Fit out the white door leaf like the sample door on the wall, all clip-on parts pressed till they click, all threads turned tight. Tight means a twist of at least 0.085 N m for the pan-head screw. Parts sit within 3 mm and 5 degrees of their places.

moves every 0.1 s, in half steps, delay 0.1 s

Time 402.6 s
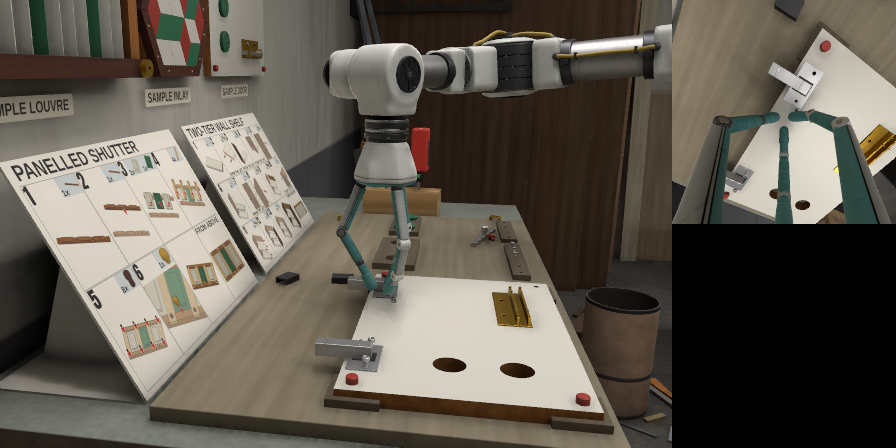C514 R515575465500600500599500489016t500486699i513507699m487507699e574498532

R506490501502454500500
R508490501502454500500e501490504
R510492501500454500500
R510492501500454500500
R512494502500454500500
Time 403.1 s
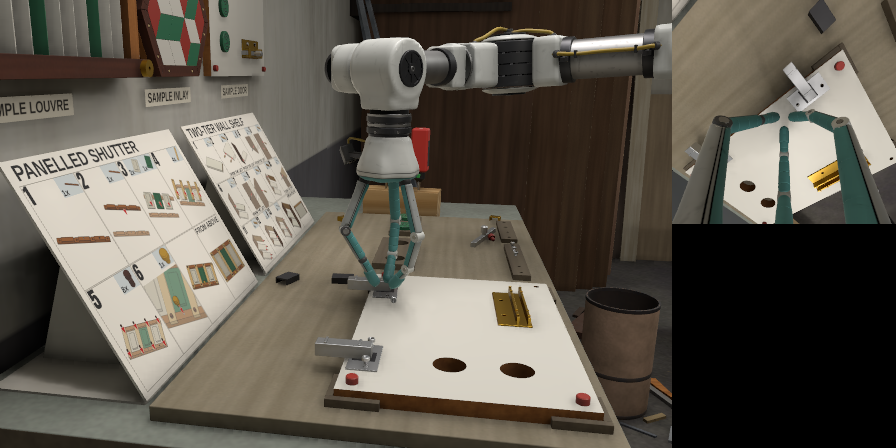C514 R516573466500600500597500524016t500486699i512507699m488507699e574497533

R510494501500454500500
R512494502500456500500
R512496502500456500500
R512496502500454500500
R512498502500454500500
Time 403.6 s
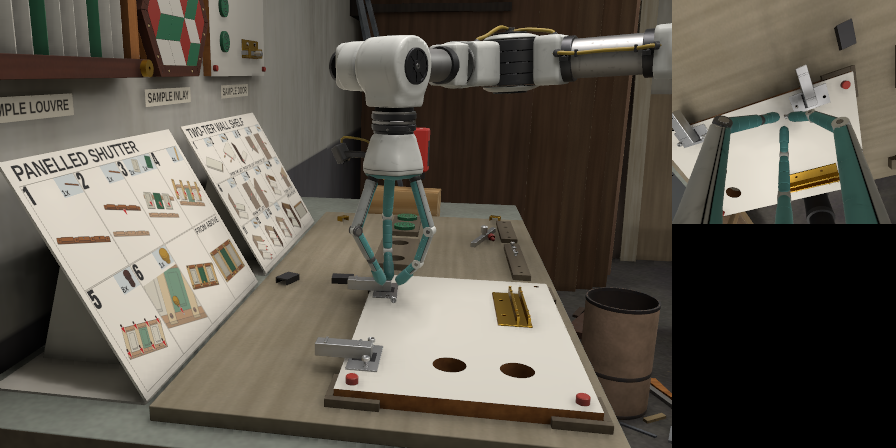C514 R517572467500600500585500552016t500486699i512507699m488507699e575497535

R512498502500454500500
R512498504500454500500
R512498504500454500500
R512498502500454500500
R512500502500454500500
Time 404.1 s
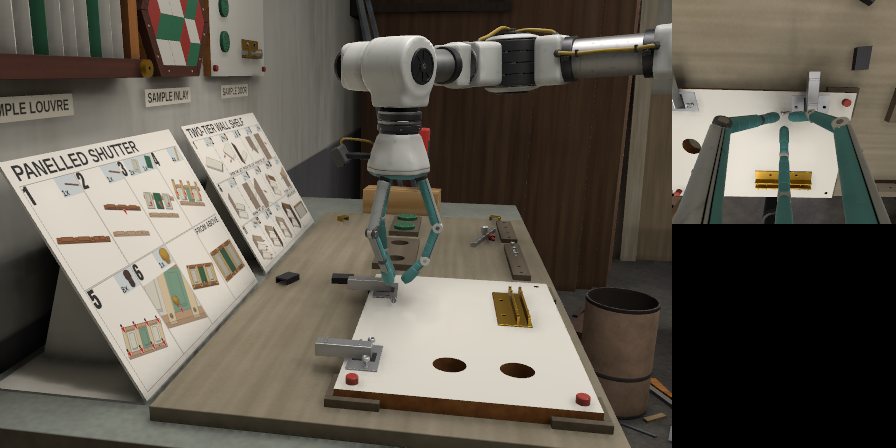C514 R519572468500600500560500580016t500486699i512507699m488507699e576497536

R510502501500454500500
R510504501500454500500
R510504501500456500500
R508504501500456500500
R506504501500454500500
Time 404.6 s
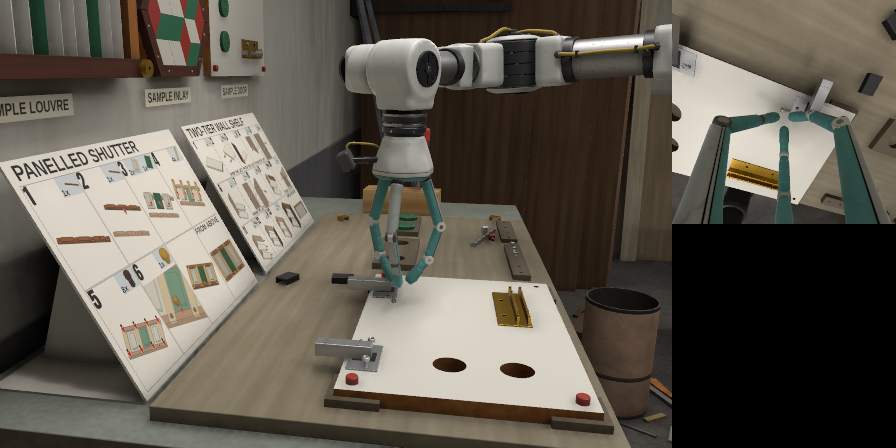C514 R521573468500600500529500596016t500486699i512507699m488507699e577497537

R506506499500454500500e503496505
R504506499500456500500
R504502499500470500500
hold
hold
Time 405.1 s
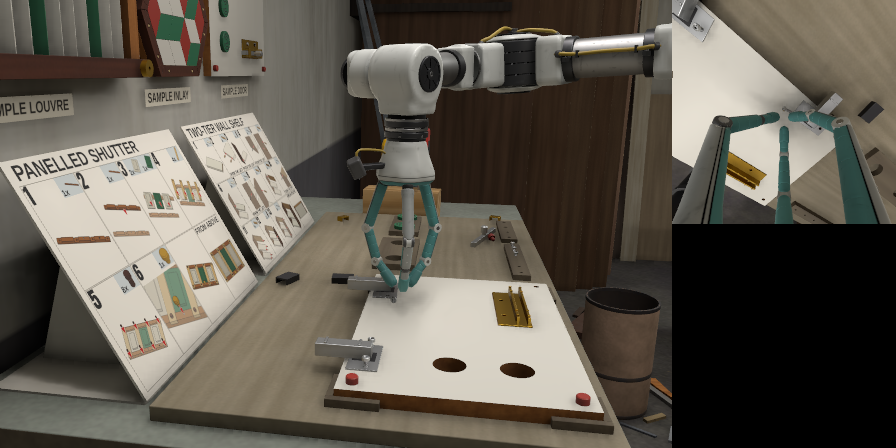C514 R522575468500600500498500600016t500486699i512507699m488507699e577497538

R502498498
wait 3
R502498498
R500500498500498502500
R497504495
R493506493500496500500
R491506493500496500500
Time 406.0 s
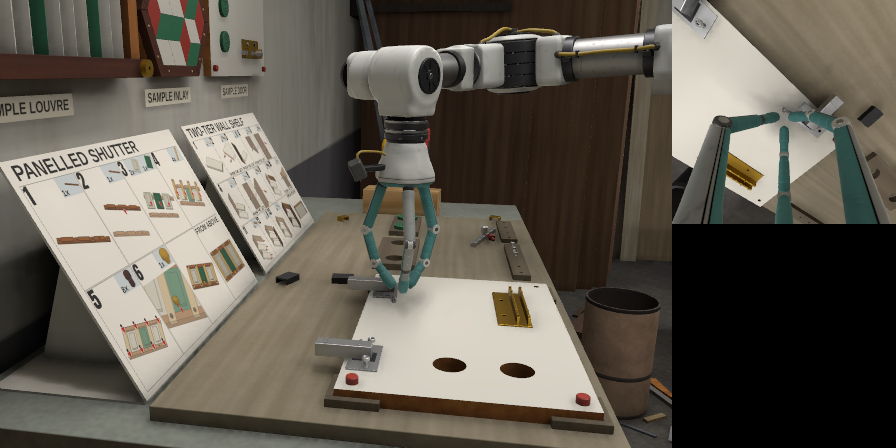C514 R521575468500600500495500600016t500486699i512507699m488507699e577497537

R491506493
R493504493500496500500
R495506493
R499508496
R500510498
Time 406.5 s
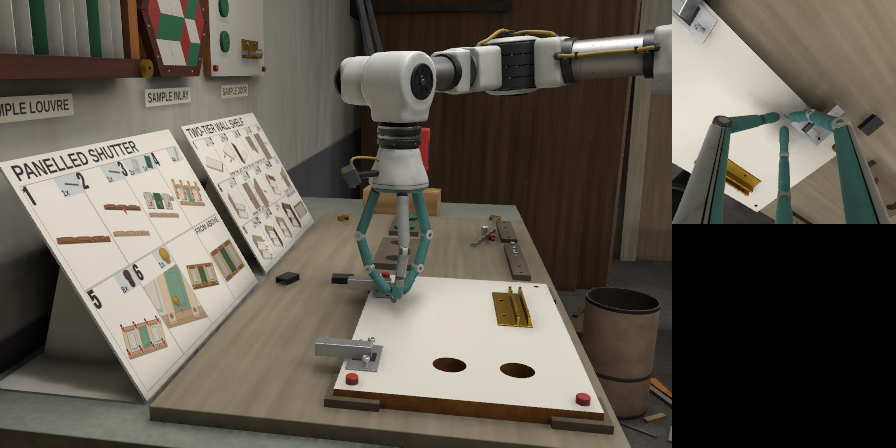C514 R519577467500600500492500600016t500486699i512507699m488507699e576498535

R502512500
R502512498
R502510498
R502506498
R502498498
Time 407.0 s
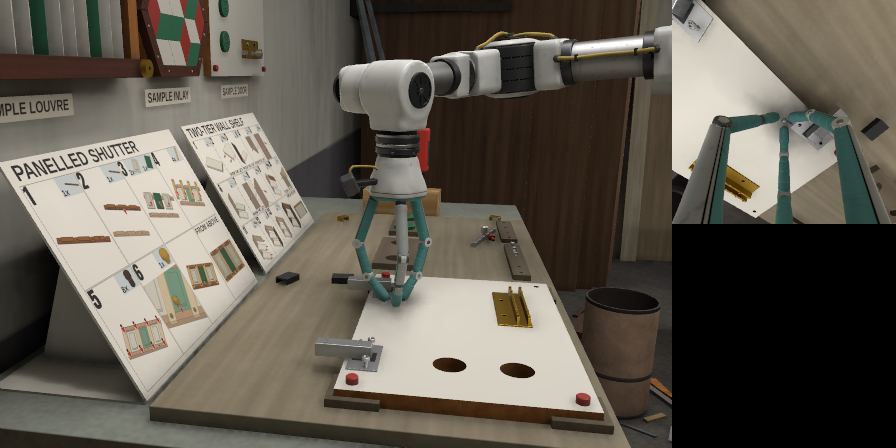C514 R519580467500600500492500600016t500486699i512507699m488507699e575499535

Rt500500501
hold
hold
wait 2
Rt500505500i497498500m503498500
Rm504497500
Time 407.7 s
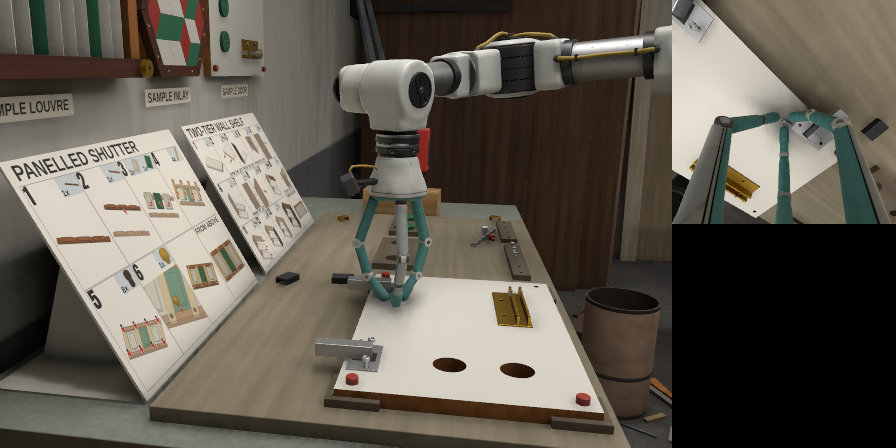C514 R519580467500600500492500600016t500486700i512507699m488507699e575499535

Rt500506500i496498500
R502500500t500506500i496498500m504498500
Ri496498500m504498500
Rt500502500i499499500m501499500
Rt500501499i499499499m501499499
hold
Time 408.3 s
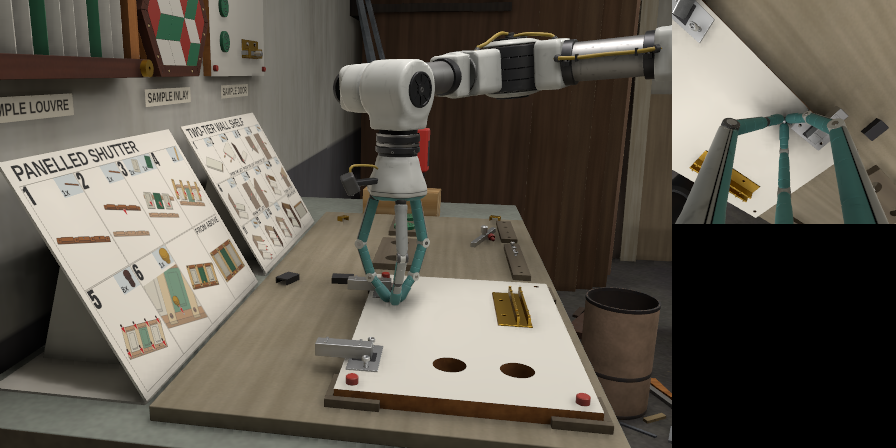C514 R519580467500600500492500600004t500493700i508505700m492505700e575499535

Rt500502499
hold
hold
R502506500
R502510500
R502512500
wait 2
R502510500
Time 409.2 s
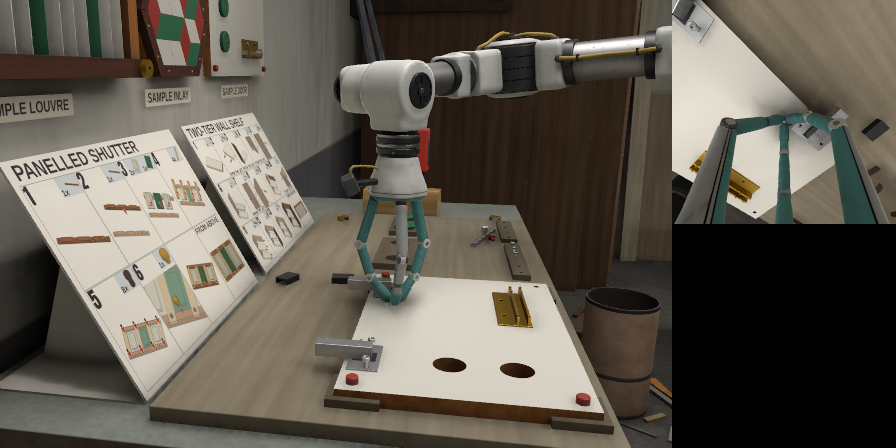C514 R519580466500600499492501600005t500493699i508505699m492505699e575499535

R502506500
R502502500
R502496500
R504492501
R504488501
R504484499
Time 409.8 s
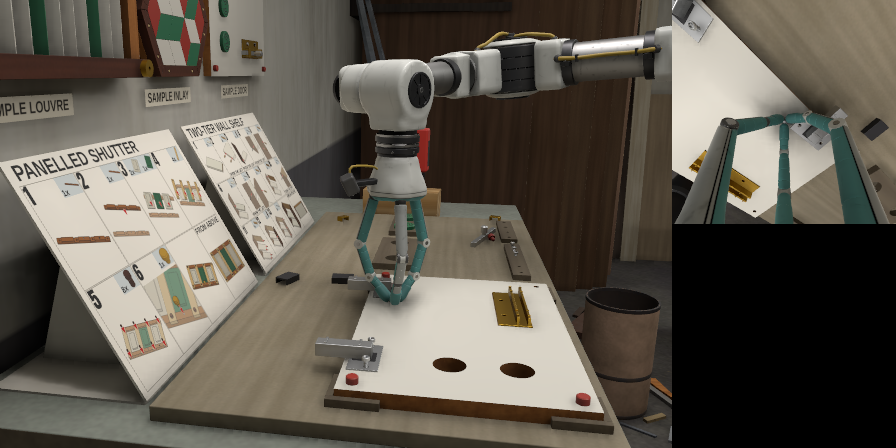C514 R519580467500600500492500600005t500493700i508505699m492505699e575499535

R502480498t500501500
R502476498
R502470498
R502468498m502498499
R502474498
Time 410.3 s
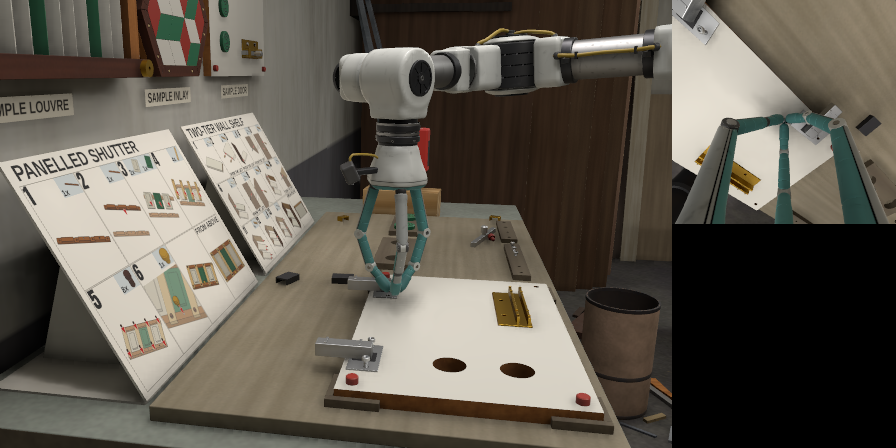C514 R519575467500600500492500600005t500493700i508505699m492505699e576497535

hold
R504494499m501499500
hold
hold
R521494511
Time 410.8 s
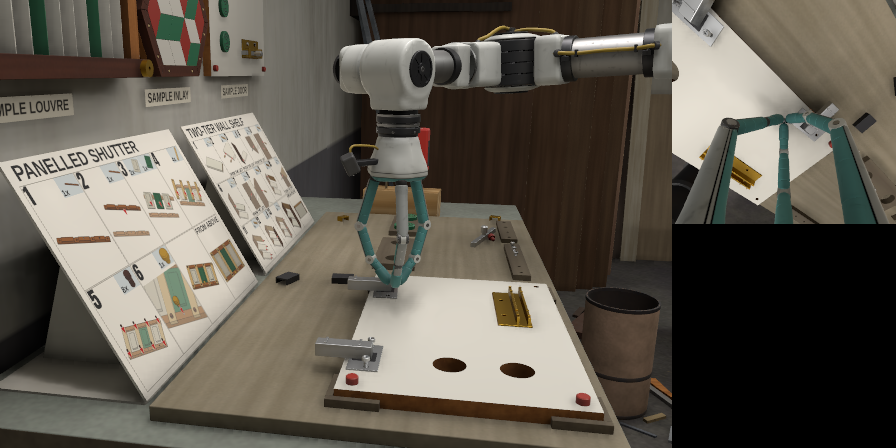C514 R519573467500600500492500600005t500493700i508505699m492504699e576497535

R539494526m502499499
R557492538500502502500
R567494543
R568496546500504500500i498500500
R568498548
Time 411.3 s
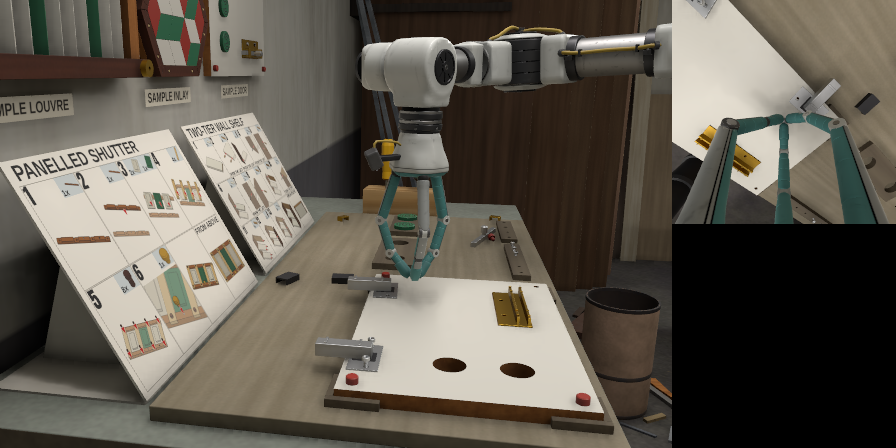C514 R528572473499600500493500600004t500493700i508505699m492504699e581496543

R568498548
R570496548500502498500i498499499m501500500
R570496546
R570498546500502498500
R570498546
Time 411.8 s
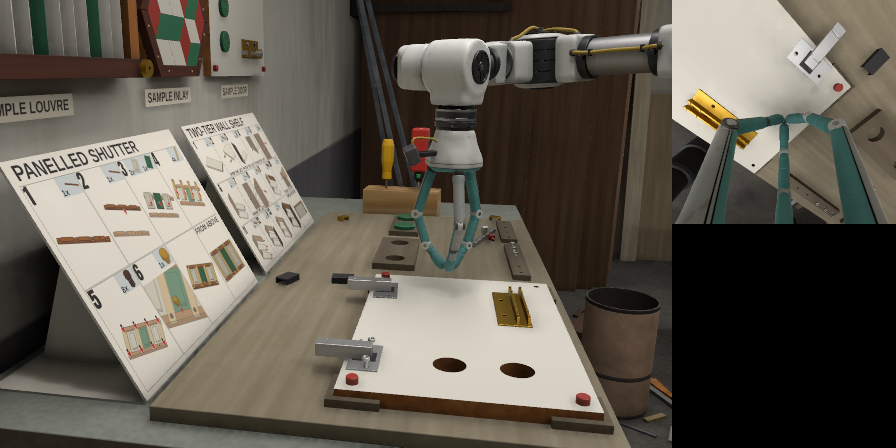C514 R542572484500600500495500600004t500493700i508505699m492505699e594495555

R570498546500502500500m502499499
R568496546500504500500
R568498548i499499499
R568498548i499499500
R570498548500502498500m501499500
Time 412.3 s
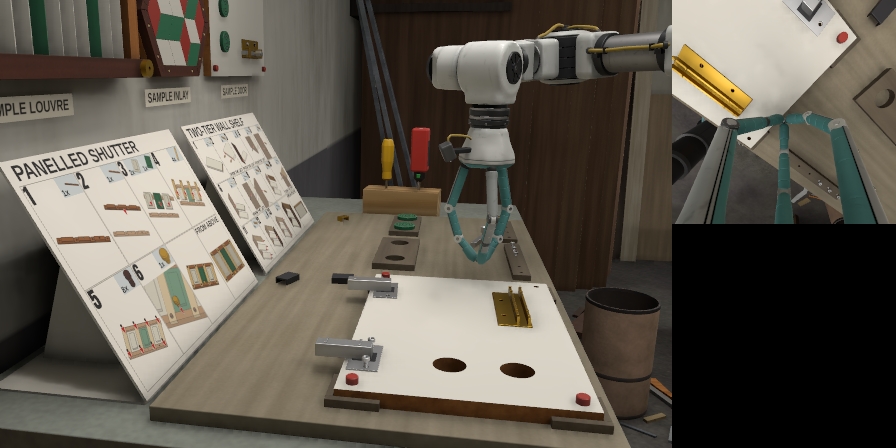C514 R557572494500600500497500600004t500493700i508505699m492505699e609493564

R570498546
R568498546
R568500546500502500500
R566502545e592488525
R555508538
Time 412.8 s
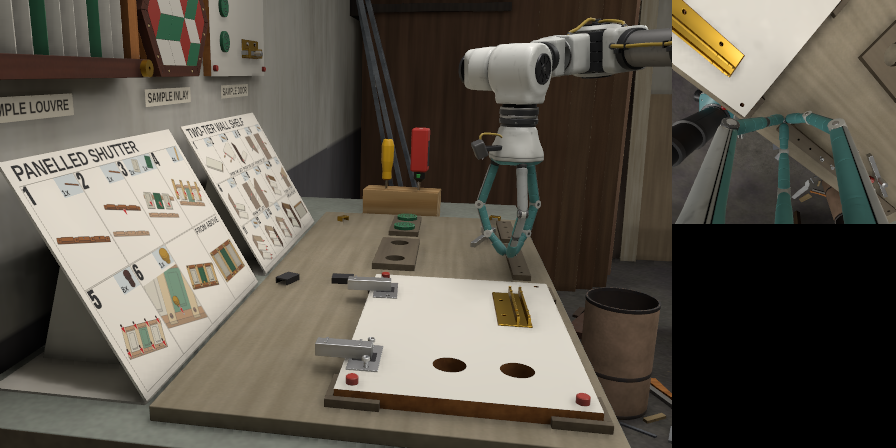C514 R571573505500600500498500600004t500493700i508505700m492505700e627490572

R543510528498502498500
R526510518490502499500
R513506512478502499500i499498499
R505502509470500500500
R503500508466500499500
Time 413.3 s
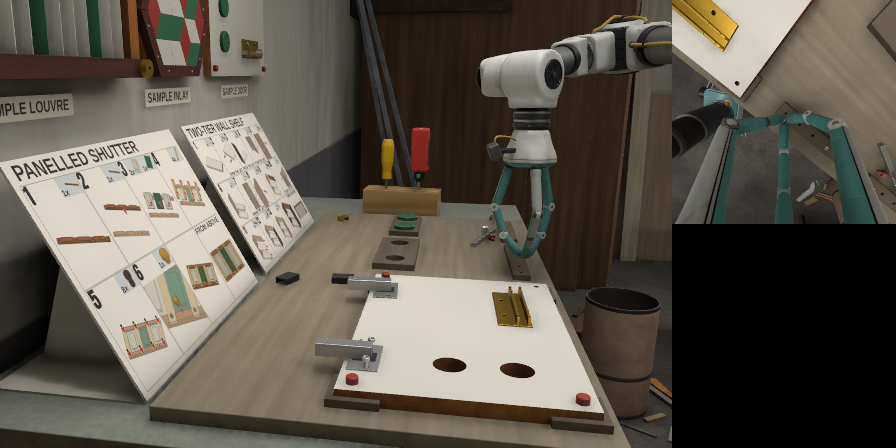C514 R578575510500600494499506600004t500493700i508505700m492505699e641488575

R501500508466500501500i498500499
R501502508464500501500e560504502
R501502508464500501500
R501504508464500501500i499499500
R501506508466500501500
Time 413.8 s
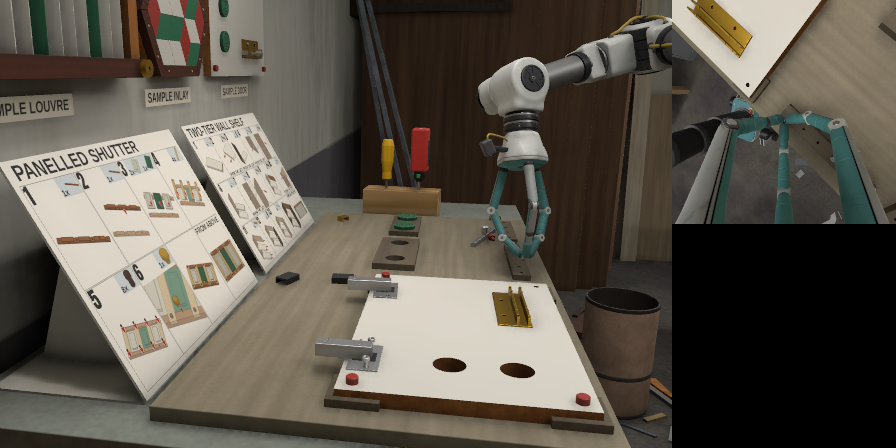C514 R578575510501594466499534594004t500493700i508505699m492505699e654487575

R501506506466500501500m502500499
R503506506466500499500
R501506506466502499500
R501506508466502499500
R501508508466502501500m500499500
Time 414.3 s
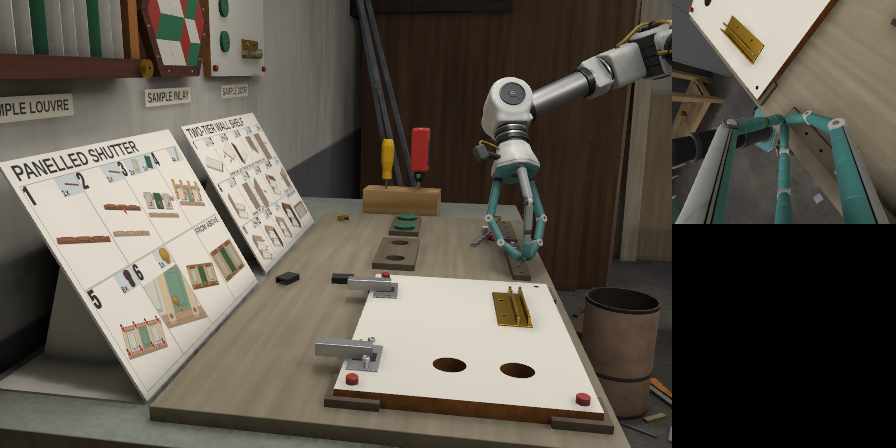C514 R578576510501584445499555584004t500493700i508505699m493505699e660489575

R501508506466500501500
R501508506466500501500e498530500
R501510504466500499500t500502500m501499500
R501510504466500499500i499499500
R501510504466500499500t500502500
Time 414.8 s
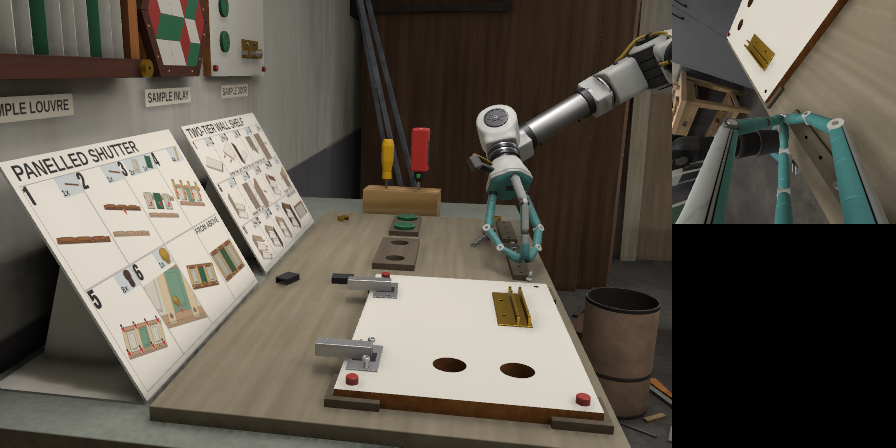C514 R578577511501567425500575567002t500494700i507504699m493504699e661494575

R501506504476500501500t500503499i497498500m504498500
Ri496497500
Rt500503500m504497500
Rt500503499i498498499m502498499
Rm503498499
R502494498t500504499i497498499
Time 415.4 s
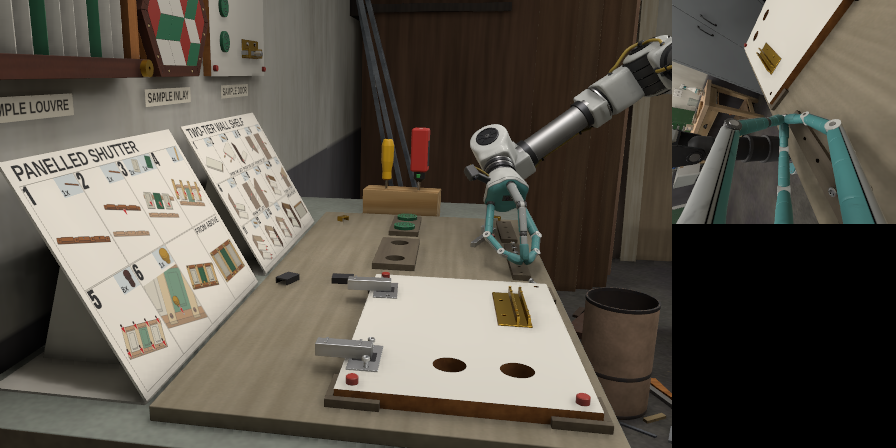C514 R578578511501554416499584554000t500495700i506504700m494504700e658497575

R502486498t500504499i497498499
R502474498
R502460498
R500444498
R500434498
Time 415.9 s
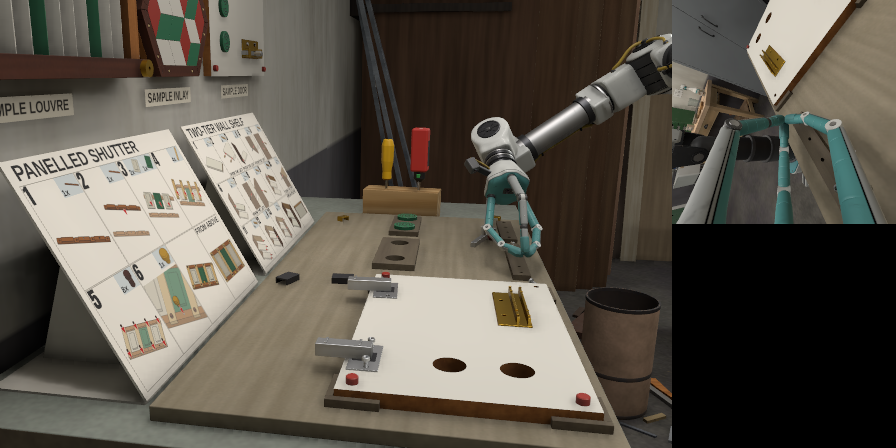C514 R578574511501554416499584554000t500496700i506504700m494504700e660496575

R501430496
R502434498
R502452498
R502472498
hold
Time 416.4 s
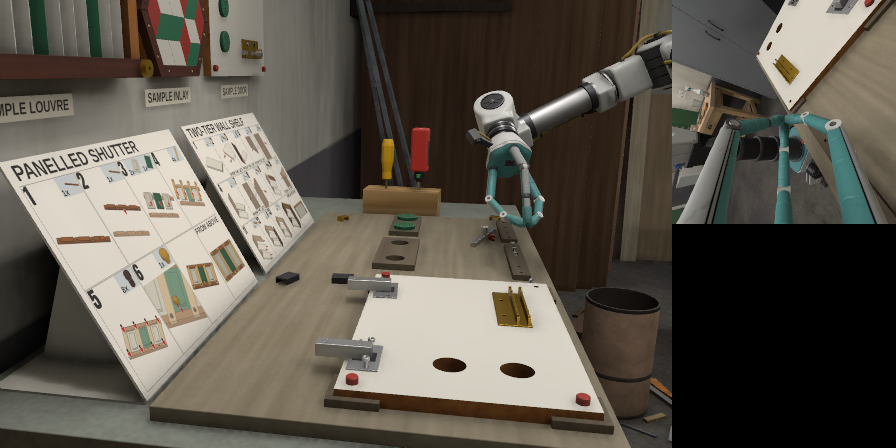C514 R578562511500554416499584554000t500496700i506504700m494504700e664494575

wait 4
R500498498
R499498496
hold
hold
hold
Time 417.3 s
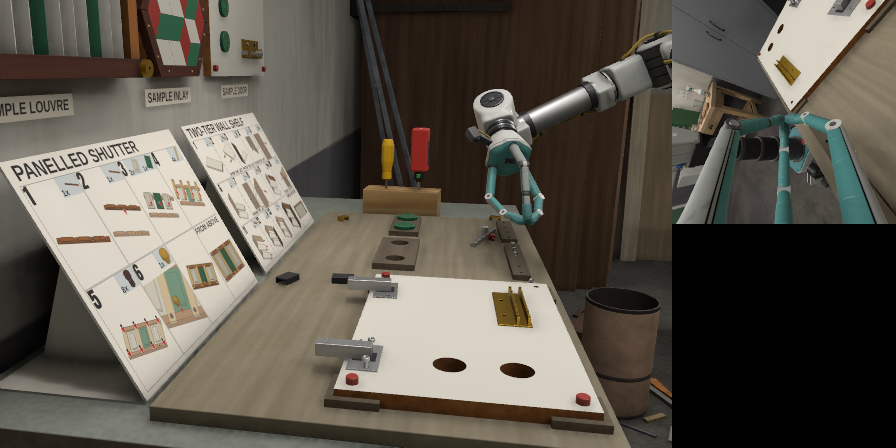C514 R578560511501554416499584554000t500496700i506504700m494504700e664494575

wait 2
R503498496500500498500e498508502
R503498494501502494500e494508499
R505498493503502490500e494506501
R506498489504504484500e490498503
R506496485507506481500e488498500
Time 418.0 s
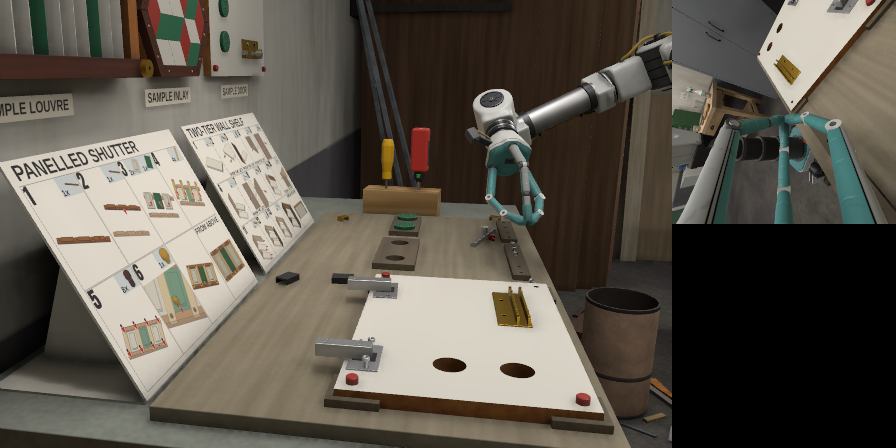C514 R578561511501554416501584554000t500496700i506504700m494504700e664495575

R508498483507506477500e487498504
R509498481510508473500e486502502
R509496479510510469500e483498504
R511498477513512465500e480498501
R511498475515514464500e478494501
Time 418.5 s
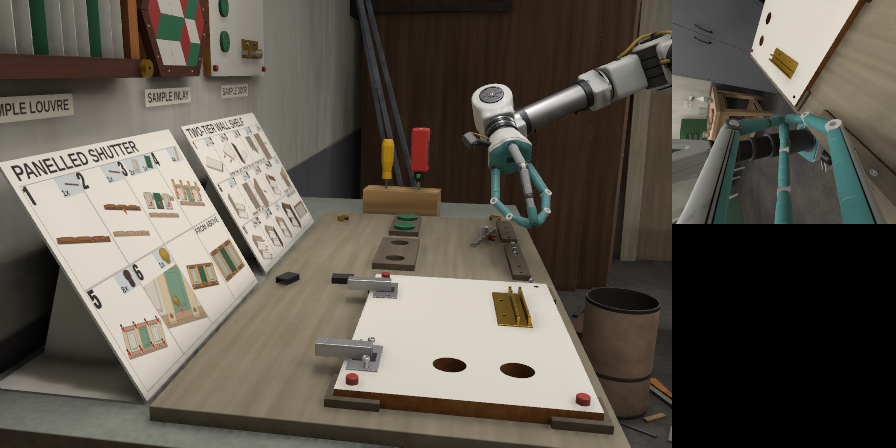C514 R580561508507558419520579559000t500496700i506504700m494504700e661494575

R513500476518514460500e475498503
R513498476522518459500e477496503
R513500476524520457500e475498503
R515500476526524457500e474494498
R515502476528526455500e472494500
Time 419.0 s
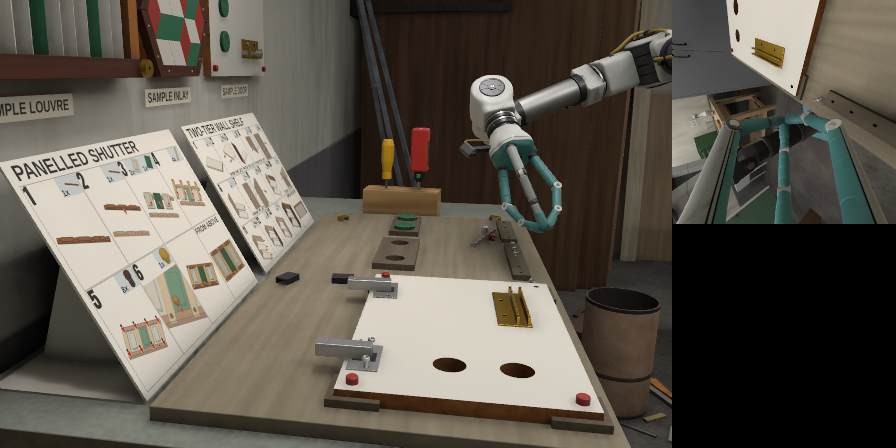C514 R583561503516566426548560564000t500496700i506504700m494504700e657493575

R515502478532530456500e474494500
R513502478534532456500e470494500
R513502480538534459500e472498500
R513502482540538459500e472496500
R512502484542542461500e470494498
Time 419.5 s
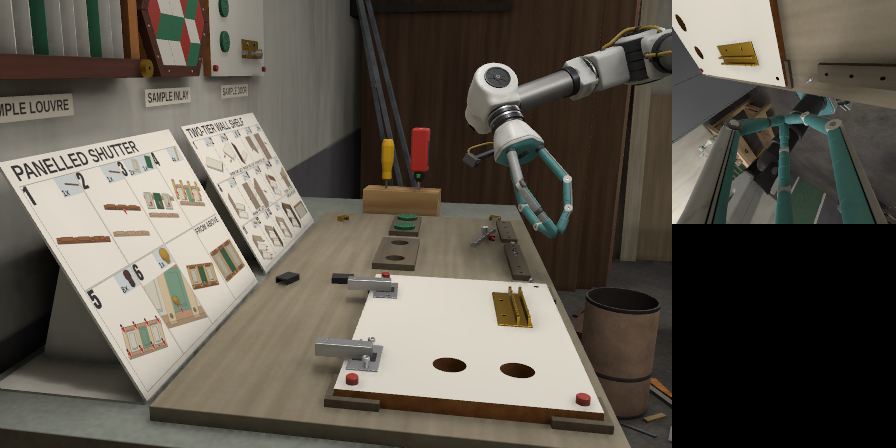C514 R586563500524575438576525560000t500496700i506504700m494504700e651492575

R508502485541544465500e474494500
R506502487543546469500e472496498
R506504489544548472500e470498498
R503504490544552476500
R501502492543554480500
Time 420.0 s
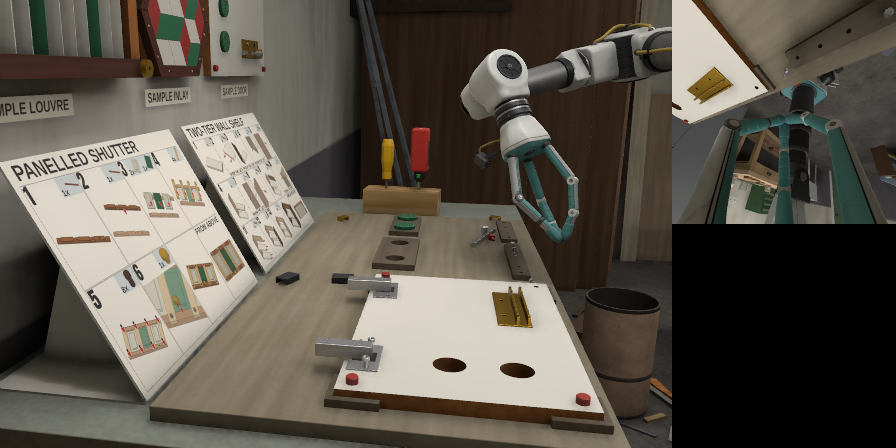C514 R588565498527585455593488534000t500496700i506504700m494504700e645491575

R499502494543554484500
R497500494540556487500
R495500493538556491500
R493500495535556495500
R491498495535556497500
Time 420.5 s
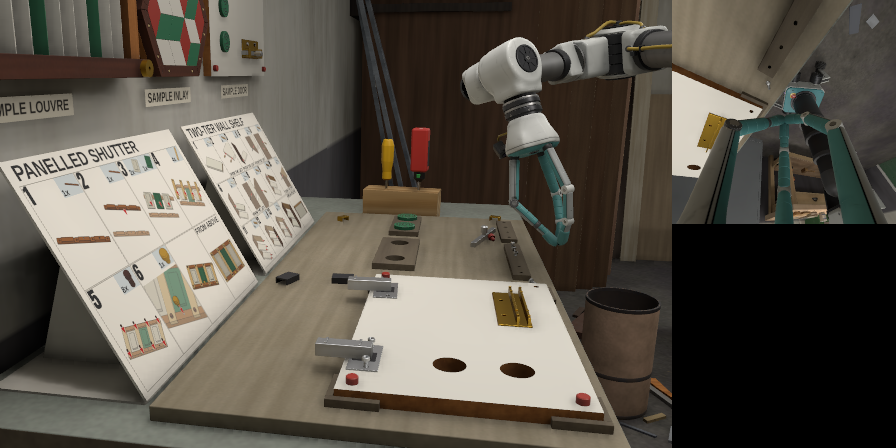C514 R587566498524593472595472488000t500496700i506504700m494504700e639490574

R488498496532556500500
R489498494528554502500
R489496494525552506500
R489494494521548507500
R489494494519546509500
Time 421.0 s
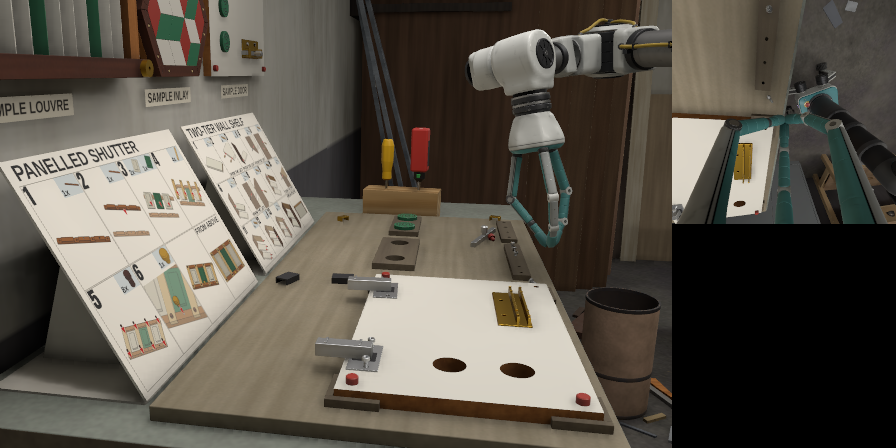C514 R584567498516598485583478449000t500496700i506504700m494504700e633490573

R488494496517544508500
R488494496515540508500
R488494496513536508500
R491494495511532508500
R493494495509528509500
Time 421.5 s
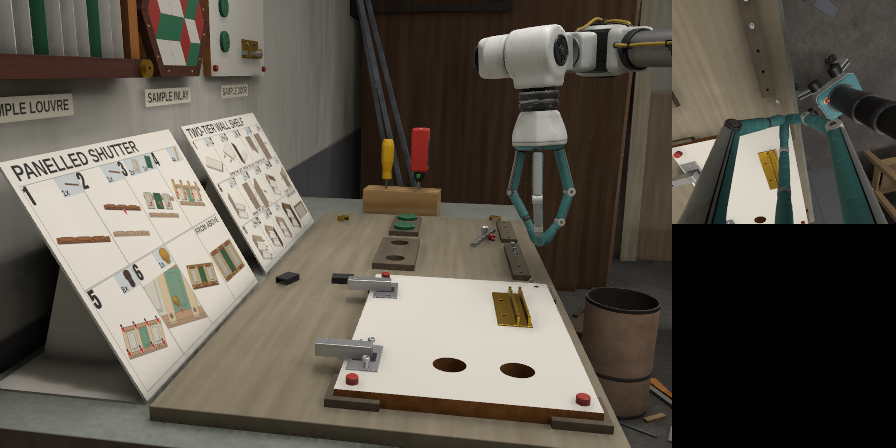C514 R580566499506600495561492421000t500496700i506504700m494504700e629490572

R495494495507522507500
R494496497505518507500
R496496497503514505500
R498496498
R501496496500504502500
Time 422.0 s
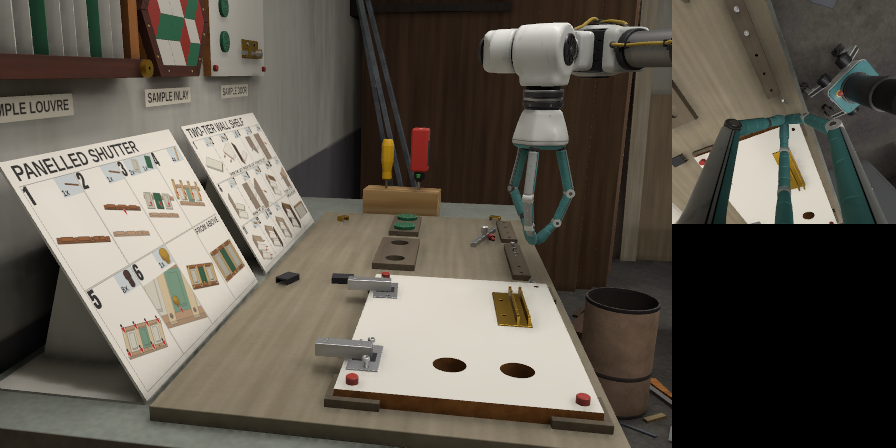C514 R578566498501600500547500412000t500496700i506504700m494504700e627490572

hold
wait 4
R504498499
hold
hold
hold
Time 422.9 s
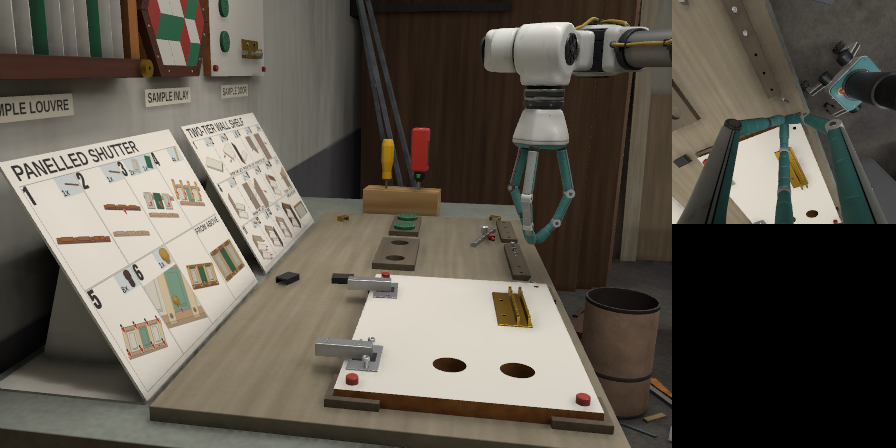C514 R578565498500600500545500411000t500496700i506504700m494504700e627490572

R502490498
R504486499t500502499i499499499m502499499
R504502501t500496499i502501499m498501499
R504530501t500491499i506503499m494503499
R502558500t500491500i506503500m494503500
R502572500
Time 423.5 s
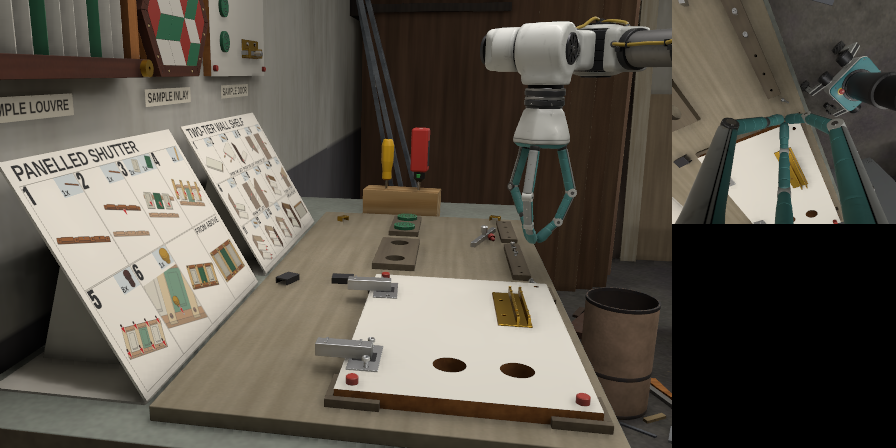C514 R578566498500600500545500411005t500491699i508505699m492505699e627490572

R504566499m498501500
R504550499
R504528499
hold
hold
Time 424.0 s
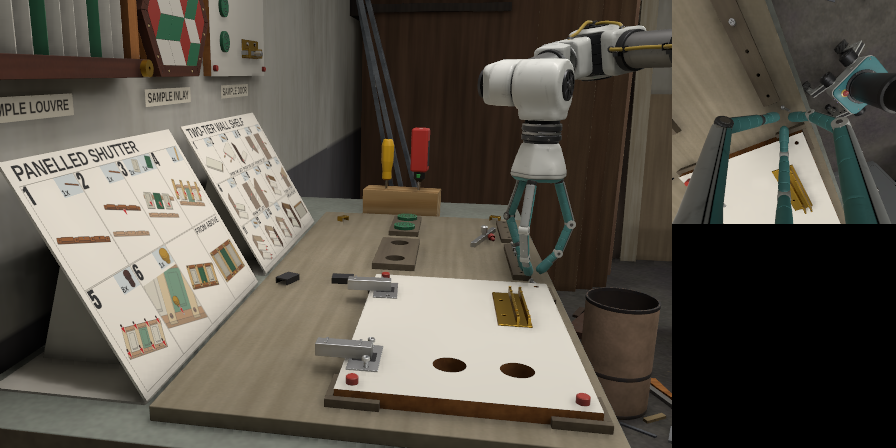C514 R578578499500600500545500411016t500486700i512507699m488507699e626491571

hold
R502498500500498500500
R504498501500488500500
R506500503500474500500
R505500505500464500500
R507502507500460500500
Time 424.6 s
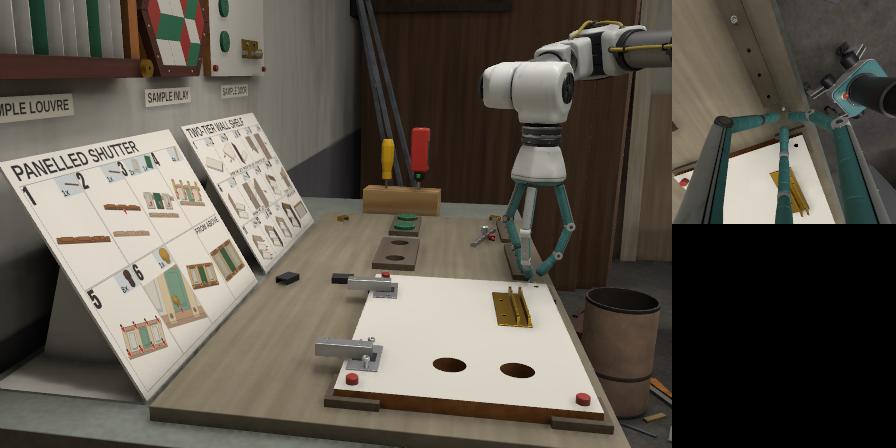C514 R578580499500600500551500414016t500486700i512507699m488507699e626490572

R507502507500460500500
R507502505500462500500
R506504503500468502500
R506508503500474502500
R506510503502480500500
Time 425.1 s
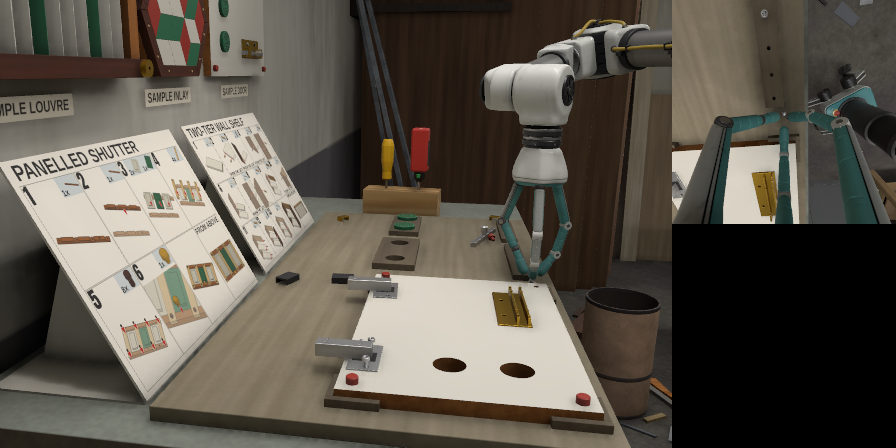C514 R579581501500600500573499432016t500486700i512507699m488507699e628490572

R504512501
R502512498500494500500
R502512498
R504512499
R504510499
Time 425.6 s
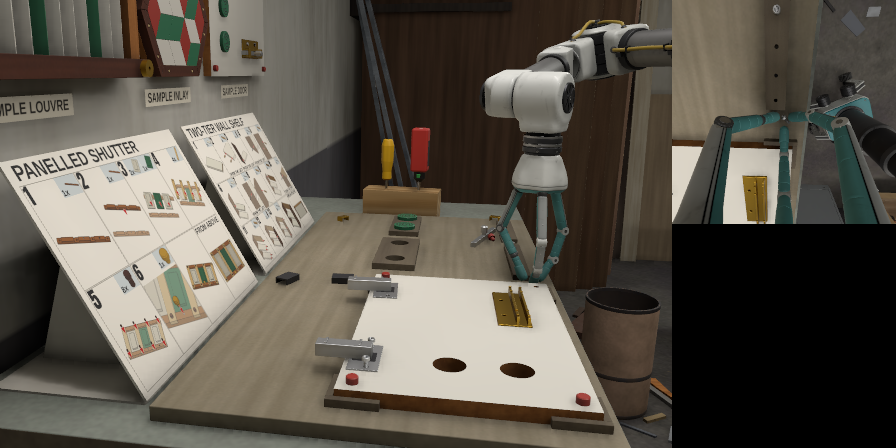C514 R579584501500600500579500439016t500486700i512507699m488507699e628490572

R502506498
R502498498
hold
hold
Ri501500500
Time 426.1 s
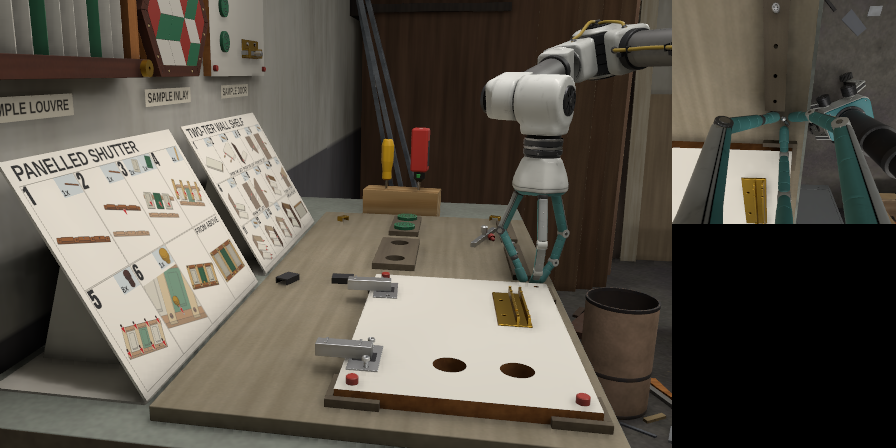C514 R580584501500600500579500439016t500486700i512507699m488507699e628490572

R502498498
hold
R502498498500504500500t500505500i496498500m503498500
R502498498500512500500m504498500
R502498498500522500500t500505500i496498500m504498500
R502498498500528500500t500505500i496498500m504498500
R502498498500526500500t500505500i496498500m504497500
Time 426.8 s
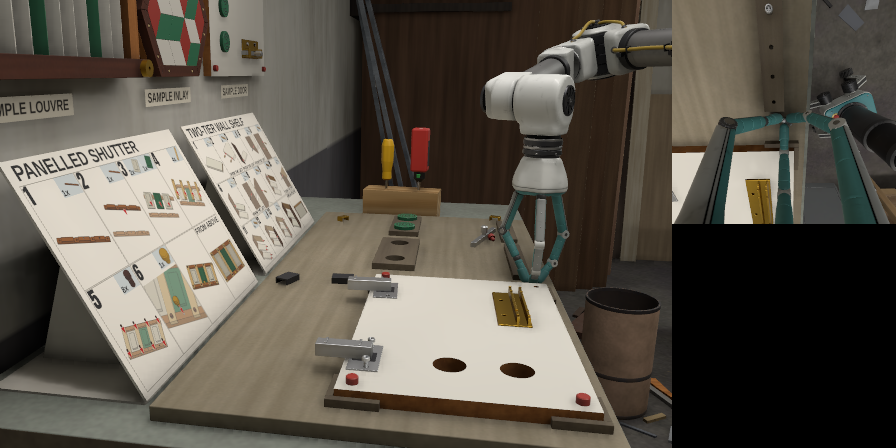C514 R579584501500600500575500434007t500491700i509505699m491505699e628490572

R502500498t500501500i500499500m500499500
Rt500501499i499499499m501499499
hold
Ri498499499
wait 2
R502498498
